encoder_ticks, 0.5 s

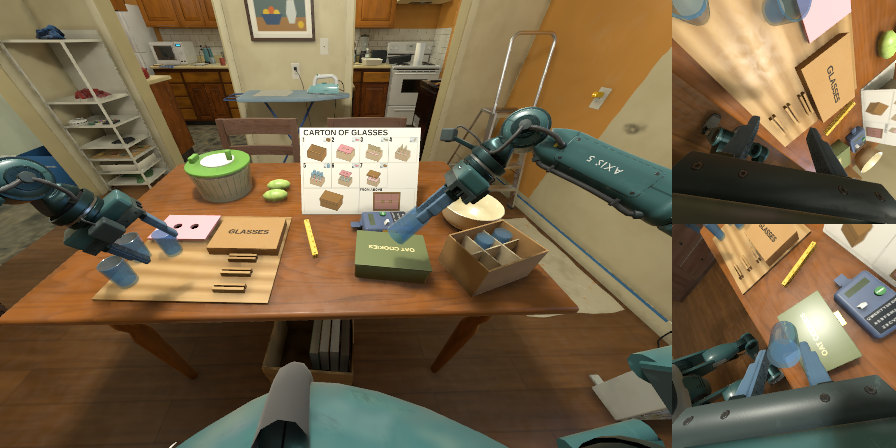R joints 76 69 -65 100 -65 79 -24, 461 -263 979, 10 58 -81, 83 -50 -25, 43. L joints 98 66 -100 91 -69 66 54, 515 312 921, 21 -40 -89, 50 -74 45, 66. Torso joints 330. Base. Head -9 40. Camera 113 -14 1267, 76 -12 -64, -16 -99 0
2917,2835,1303,3190,1307,2944,1770,43,3163,2800,907,3089,1260,2802,2666,66,330,0,0,2048,1941,2502

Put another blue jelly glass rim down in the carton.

2995,2813,1276,3089,1142,3159,1718,34,3176,2808,870,3060,1037,2822,2629,66,330,0,0,2048,1941,2502
